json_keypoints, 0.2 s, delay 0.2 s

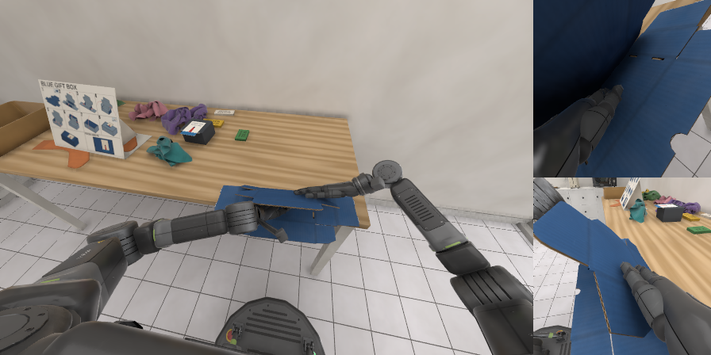R 425 -105 843, -53 29 -80, 46 89 2, 32, tips 57 104 74, 27 145 95, 6 155 99, -17 146 97, -40 122 86. L 400 59 785, 4 -1 -100, -93 36 -4, 30, tips 56 -104 74, 27 -144 97, 5 -154 101, -18 -145 97, -39 -121 88. Base. Head 10 45. Camera 98 14 1358, 66 12 -74, 17 -99 -1
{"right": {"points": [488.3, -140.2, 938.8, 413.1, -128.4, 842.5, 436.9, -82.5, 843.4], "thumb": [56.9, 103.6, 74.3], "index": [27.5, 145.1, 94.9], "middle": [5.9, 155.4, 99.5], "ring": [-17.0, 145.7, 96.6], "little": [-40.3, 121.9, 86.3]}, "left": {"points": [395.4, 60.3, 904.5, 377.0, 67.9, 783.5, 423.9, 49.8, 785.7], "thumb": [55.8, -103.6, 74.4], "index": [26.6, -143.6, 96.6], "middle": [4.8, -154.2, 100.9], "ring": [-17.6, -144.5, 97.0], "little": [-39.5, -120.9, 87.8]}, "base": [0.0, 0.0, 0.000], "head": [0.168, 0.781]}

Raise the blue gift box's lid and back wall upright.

{"right": {"points": [499.0, -142.4, 938.4, 415.6, -125.7, 850.3, 439.0, -82.8, 849.9], "thumb": [55.3, 103.8, 74.2], "index": [26.9, 143.7, 96.8], "middle": [3.1, 151.8, 103.0], "ring": [-18.0, 144.0, 97.9], "little": [-40.2, 123.1, 85.0]}, "left": {"points": [398.9, 58.6, 896.6, 381.1, 66.1, 776.8, 414.1, 52.9, 776.4], "thumb": [55.7, -103.3, 74.9], "index": [27.3, -143.6, 96.8], "middle": [7.8, -141.3, 113.9], "ring": [-18.3, -144.7, 97.5], "little": [-40.0, -122.8, 85.2]}, "base": [0.0, 0.1, 0.001], "head": [0.165, 0.780]}
